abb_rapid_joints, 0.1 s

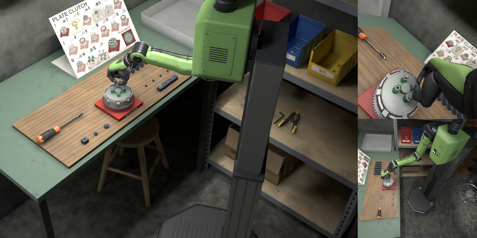R joints 0 12 99 -64 20, 489 -249 963, 0 0 -100, 96 -27 0, 0, tips 17 35 106, 19 55 108, 7 44 65, -10 41 58. Torso joints 931. Base. Camera -66 1304 2317, 13 -71 -69, -98 -21 4
MoveAbsJ [0.0,11.7,99.4,-63.9,19.6], vmax, fine, tool0;
g_MoveTo 0.0;
Set_thumb [17.5,34.7,106.1];
Set_index [18.7,54.9,107.8];
Set_middle [6.6,43.7,65.0];
Set_ring [-10.2,41.3,57.8];
Set_torso [930.6];
Set_base [0.0,0.0,0.0];

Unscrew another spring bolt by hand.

MoveAbsJ [-0.1,11.6,99.4,-63.8,19.5], vmax, fine, tool0;
Set_thumb [18.6,39.6,103.7];
Set_index [19.8,51.0,105.2];
Set_middle [6.6,44.7,63.4];
Set_ring [-10.2,42.2,56.1];
